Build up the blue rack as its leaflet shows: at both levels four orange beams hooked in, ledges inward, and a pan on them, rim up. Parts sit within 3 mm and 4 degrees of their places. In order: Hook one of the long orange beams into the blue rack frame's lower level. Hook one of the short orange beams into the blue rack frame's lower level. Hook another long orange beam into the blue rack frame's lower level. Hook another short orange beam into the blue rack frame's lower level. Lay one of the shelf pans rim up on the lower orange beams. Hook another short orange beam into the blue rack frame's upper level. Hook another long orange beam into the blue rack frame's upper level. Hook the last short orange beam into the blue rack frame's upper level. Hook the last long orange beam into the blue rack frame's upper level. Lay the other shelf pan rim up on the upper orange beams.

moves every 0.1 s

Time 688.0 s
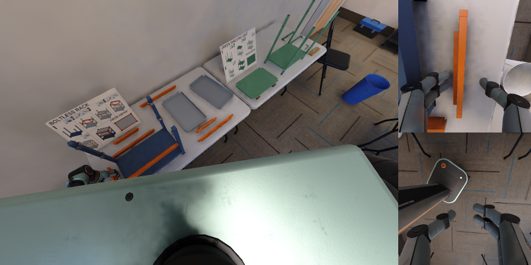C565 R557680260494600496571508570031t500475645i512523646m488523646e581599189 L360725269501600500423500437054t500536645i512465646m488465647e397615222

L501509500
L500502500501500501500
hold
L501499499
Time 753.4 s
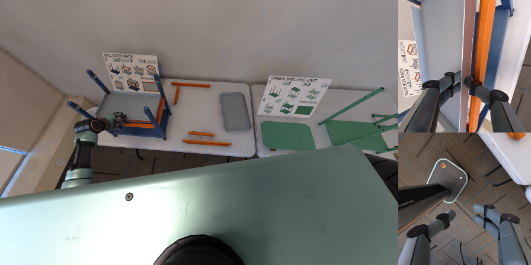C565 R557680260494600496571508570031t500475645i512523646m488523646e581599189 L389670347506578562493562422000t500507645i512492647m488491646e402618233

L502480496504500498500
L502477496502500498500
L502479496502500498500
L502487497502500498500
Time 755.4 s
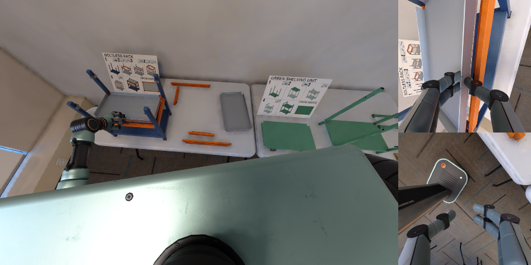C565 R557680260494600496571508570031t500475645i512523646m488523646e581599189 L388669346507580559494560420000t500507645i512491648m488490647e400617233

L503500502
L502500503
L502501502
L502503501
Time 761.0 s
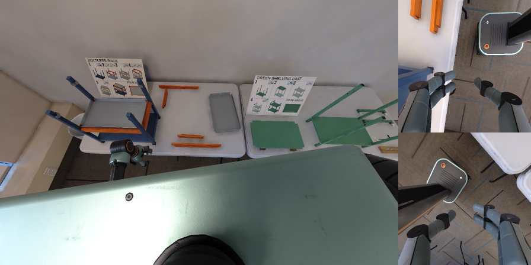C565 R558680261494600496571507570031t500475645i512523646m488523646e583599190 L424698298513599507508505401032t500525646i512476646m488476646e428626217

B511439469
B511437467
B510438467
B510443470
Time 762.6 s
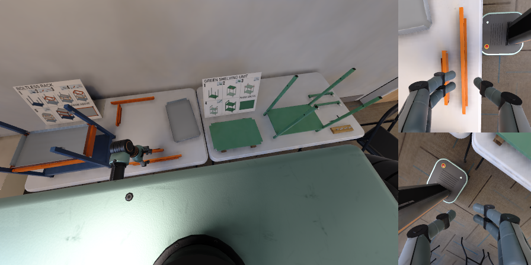C565 R557680260494600496571508570031t500475645i512523646m488523646e580599189 L423698298513599506508505401032t500525646i512476646m488476646e426626217

hold
L493508510499499499500
L487516523497498498500
L482521533497497498500
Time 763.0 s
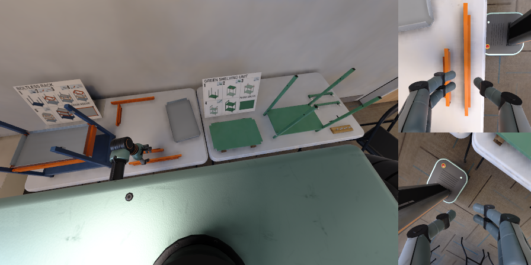C565 R557680261494600496571507570031t500475645i512523646m488523646e581599190 L420702303514599505510503401032t500525646i512476646m488476646e425626224

L480524538497497499500
L483519530498498500500
L489512519
L494506508
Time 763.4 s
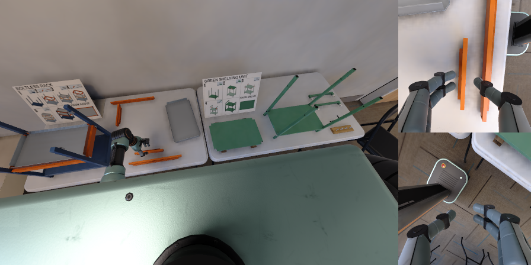C565 R557680260494600496571508570031t500475645i512523646m488523646e581599189 L413710315516599502513500401032t500525646i512476646m488476646e422625241

hold
hold
hold
hold
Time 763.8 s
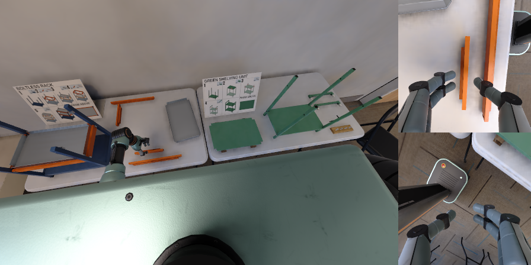C565 R557680260494600496571508570031t500475645i512523646m488523646e581599190 L413711316515599502513500401032t500525646i512476646m488476646e422625243

hold
hold
L501500499
hold
hold
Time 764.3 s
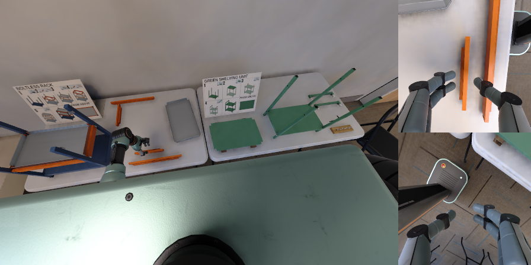C565 R557680260494600496571508570031t500475645i512523646m488523646e581599189 L413711316515599502513500401032t500525646i512476646m488476646e422625243

hold
L500510500
L500521500
L501528500
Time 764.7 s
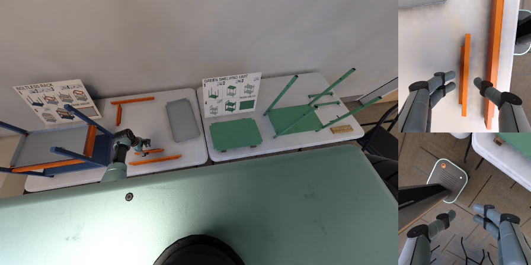C565 R557680260494600496571508570031t500475645i512523646m488523646e581599189 L413717316515599502513500401032t500525646i512476646m488476646e423624245

L501531500
L500526500500500500500
L500518500
L500509500
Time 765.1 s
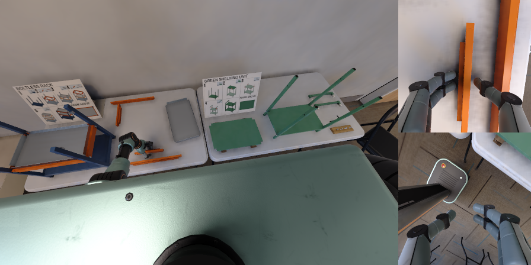C565 R557680260494600496571508570031t500475645i512523646m488523646e581599189 L413728316516599502513500401032t500525646i512476646m488476646e423622254

hold
hold
hold
hold
L500500499t500495500i500505500m500504500
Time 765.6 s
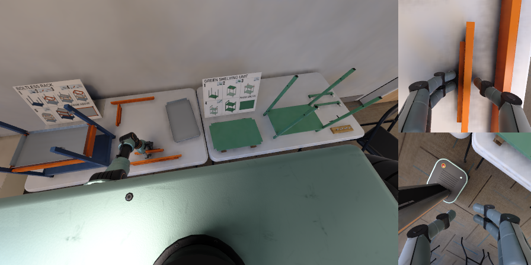C565 R557680260494600496571508570031t500475645i512523646m488523646e581599189 L413728316515599502513500401032t500525646i512476646m488476646e423622255

L500501499
Lt500495500m500504500
Lt500495500i500505500m500504500
Lt500495500i500505500m500504500
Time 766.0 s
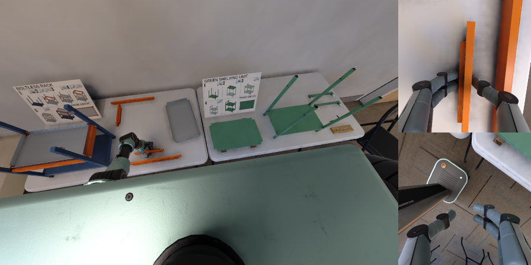C565 R557680260494600496571508570031t500475645i512523646m488523646e581599189 L413728316515599502513500401022t500520646i512481646m488480646e423622255

Lt500495500m500504500
Lt500500499i500500501m500504501
Li500499500m500504501
Lt500494498i500505499m500502500
Lt500483494i500512496m500508497
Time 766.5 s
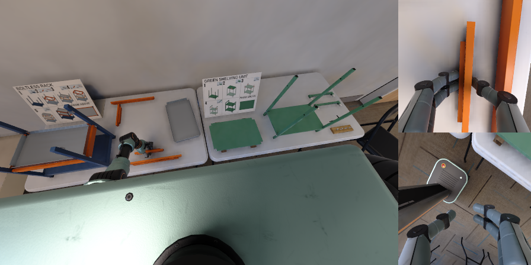C565 R557680260494600496571508570031t500475645i512523646m488523646e581599189 L413728316515599502513500401018t500518645i512483647m488483647e423622255

L501499498t500475489i500518492m500515493
L501497498t500474487i500520491m500518492
L500493500i500521491m500519492
L500487500t500476488
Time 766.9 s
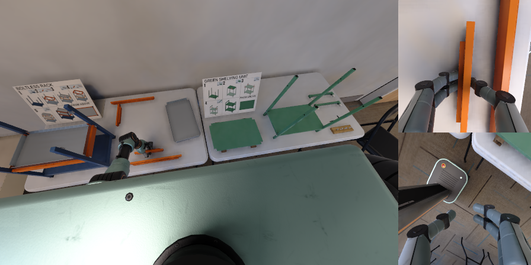C565 R557680260494600496571508570031t500475645i512523646m488523646e581599189 L413726316515599502513500401015t500515645i512483647m488483646e424622253

L500482500
L499477499500498500500m500519492
L494470501500492500500
L488465502500485500500
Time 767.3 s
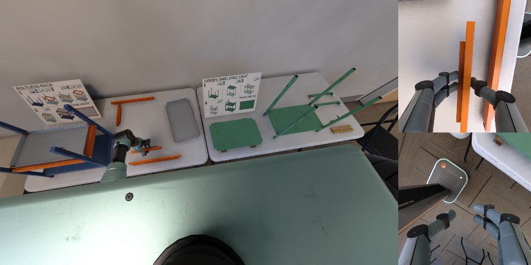C565 R557680260494600496571508570031t500475645i512523646m488523646e581599189 L411715316515599503521500402015t500515645i512483647m488483646e422624246

L479456504500479499500
L472450505500475499500
L469446506500474499500
L469447506500474499500
